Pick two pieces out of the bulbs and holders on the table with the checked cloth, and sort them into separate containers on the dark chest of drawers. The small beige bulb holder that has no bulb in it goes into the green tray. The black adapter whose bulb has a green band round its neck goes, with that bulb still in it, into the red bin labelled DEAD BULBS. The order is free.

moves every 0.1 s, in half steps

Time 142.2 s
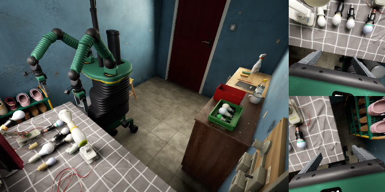C535 R292682513500600500426500567110e318577578 L388683465500600500426500567110e411563520

R501498502500500500460 L499496503500500500464
R502490499496500502460 L504482512
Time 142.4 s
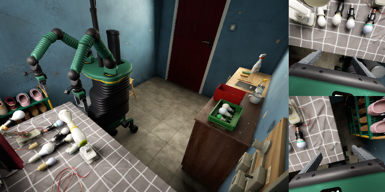C535 R292682513500600500426500567101e318578578 L388683465500600500426500567101e411563520

R505480497494500505460 L510462528
R509472495491500509466 L511438546
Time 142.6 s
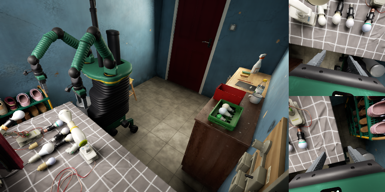C535 R293680512497600497426500567073e319576579 L390678468500600500426500567074e413561523

R511472494489502510500 L507422557
R508472494489502508500 L492416563498502501500
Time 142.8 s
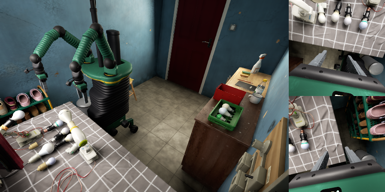C535 R294677511494600493426500568060e322573581 L390670474500600499426500567074e416557531

R507472492489500508500 L475414565497504504500
R506472490489500510500 L458416562494504505500
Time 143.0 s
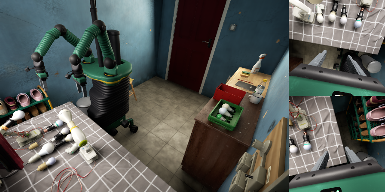C535 R295674510491599489426500568060e324571583 L387661481498600497427500568074e419554541

R509472491491500509500 L445420558493506508500
R509472491491500509500 L436422556493506508500
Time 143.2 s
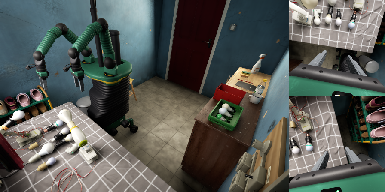C535 R296672509487598486426500568060e326568584 L380653487495600494429500570074e422552549

R507472492489502510500 L433424553495506507500
R507472492489502510500 L435430552495506507500
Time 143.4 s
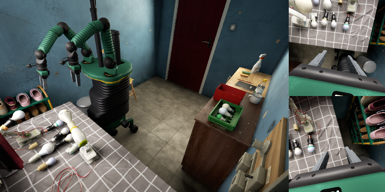C535 R296669508483597482427500568060e329566585 L373645492492599492430501571074e424551555

R509472491490500507500 L439438548495506507500
R509472491490500507500 L449446540495506507500
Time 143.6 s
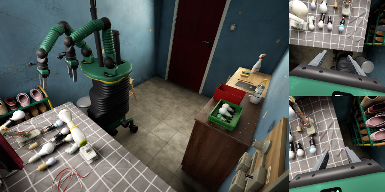C535 R297666507481596479427500568060e331565587 L367639497490599489432501573074e426551559

R507472492489500510500 L460456532497504506500
R506478495493500508500 L476472519
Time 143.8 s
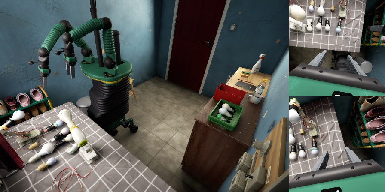C535 R298664506477594475427500568060e333563589 L363635500488598488432501574074e427551561

L489488510
R502496499
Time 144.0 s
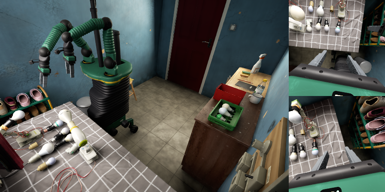C535 R298663506477594475427500568060e334562589 L363634500487598488432500574074e427551561

hold
hold
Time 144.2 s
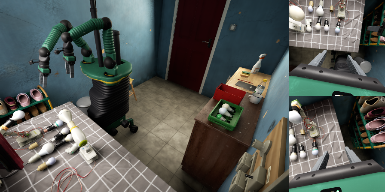C535 R298663505477594475427500568060e334563589 L362634500487599488432500574074e427551561

hold
L504496503
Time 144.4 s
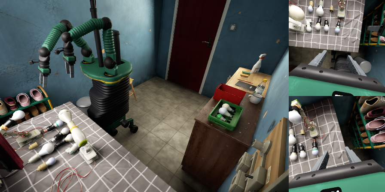C535 R298663505477594475427500568060e334563589 L363634500487599488432500574074e427551561

R500494504 L503494505
R500494504
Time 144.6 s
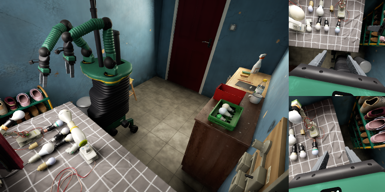C535 R298663506477594475427500568060e334562589 L363634500487599488432500574074e427551562

hold
hold
hold
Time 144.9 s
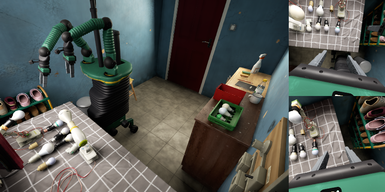C535 R298663506477594475427500568060e334562589 L363634501487599488432500574074e427551562

B501503500
B502513500
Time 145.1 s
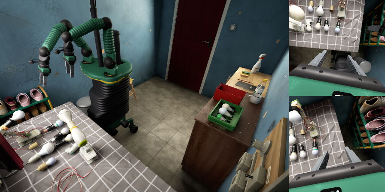C535 R298663506477594475427500568060e334562589 L363634501487599488432500574074e427551561

L504498498 B504527501
B506540501
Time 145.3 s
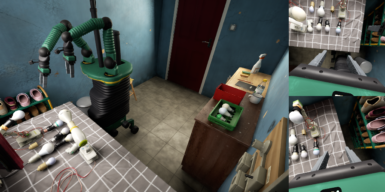C535 R300663503478594474427501568060e338562585 L365634498488599488432501574074e431551557

B508550501
L514500488501500502500 B509556501
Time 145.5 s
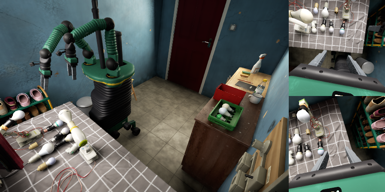C535 R308663493477594475427501568060e345563576 L373634488488599488432501573074e438551549

B509558502
B509556502
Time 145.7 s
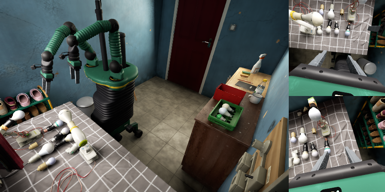C535 R318663481477594475426500568060e353563565 L383634476487598488432500573074e446551539

B508551501
B507543501
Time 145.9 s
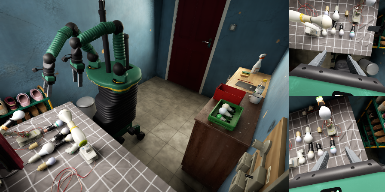C535 R326663472477594475426499568060e361562556 L391634467487598488432500573074e454551530

B505533501
B503519501
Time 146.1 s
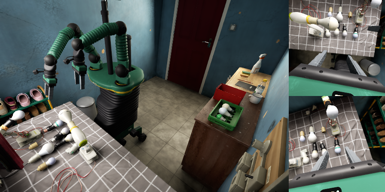C535 R331663465477594475426499568060e366562550 L396634461487598488432500573074e459551524

B503508501
B511507501
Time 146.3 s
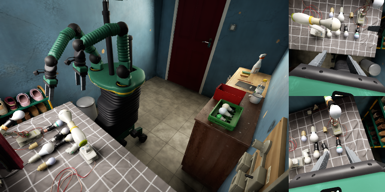C535 R333663464477594475426499567060e367562549 L397634459487598488432500573074e460551522

B524514502
B536521503
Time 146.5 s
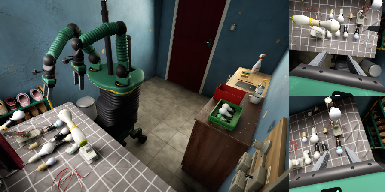C535 R330662462477594474426501567060e365562543 L394633457488598487432501573074e458551517

B543526504
B544527504
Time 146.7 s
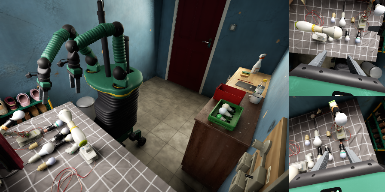C535 R328663449478594474426501567060e363562532 L393634445488598487431501572074e457551506

B540524504
B531517503
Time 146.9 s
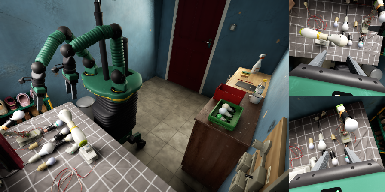C535 R328663435477594475425499566060e362562521 L393635431488599488430500572074e455551496

B518509501
hold
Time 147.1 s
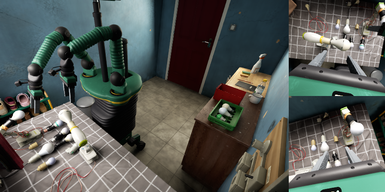C535 R328663429477594475425499566060e361562516 L393635426487599489430499572074e455551491

hold
hold
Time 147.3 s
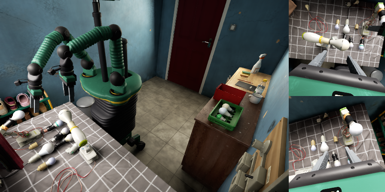C535 R327663431477594475425500566060e361562516 L392634428488598488430500572074e454551491

hold
hold
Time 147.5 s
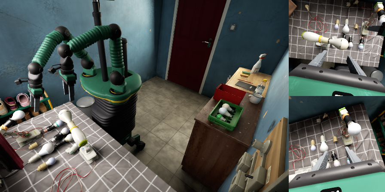C535 R327663432478594474425500566060e361562516 L391634429488598487431501572074e454551491

hold
hold
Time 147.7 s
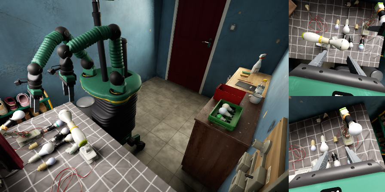C535 R327663431478594475425500566060e361562516 L392634427488599488430500572074e454551491

hold
hold
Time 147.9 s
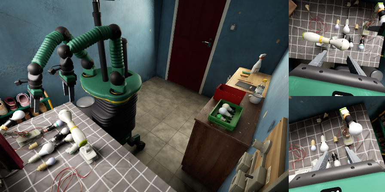C535 R327663431477594475425500566060e361562516 L392634428488598488430500572074e454551491

hold
R495524494
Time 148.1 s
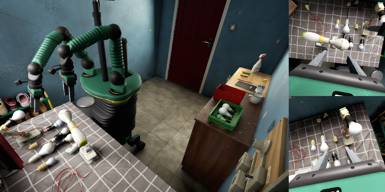C535 R327663431477594475425500566060e361562516 L392634428488598488430500572074e454551491

R489554483
R484576474
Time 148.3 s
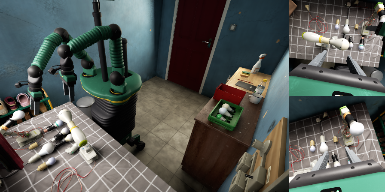C535 R326668430478594475425500566060e359565512 L392634428488598488430500572074e454551491

R481588472
R478596471
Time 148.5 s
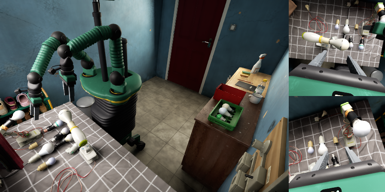C535 R324678426478594475425500566060e357570506 L392634428488598488430500572074e454551491

R478600471
R479602468
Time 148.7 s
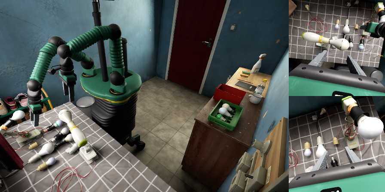C535 R321689423478594475425500566060e354577499 L392634428488598488430500572074e454551491

R479600468
R481592472
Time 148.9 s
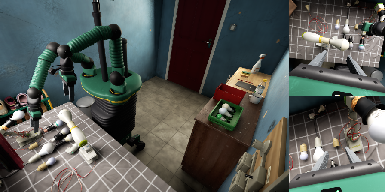C535 R319700419478594475425500566060e352585493 L392634428488598488430500572074e454551491

R483582475
R485566481
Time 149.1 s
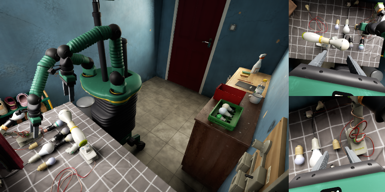C535 R317710416478594475425500566060e351593489 L392634428488598488430500572074e454551491

R490548485
R494524492
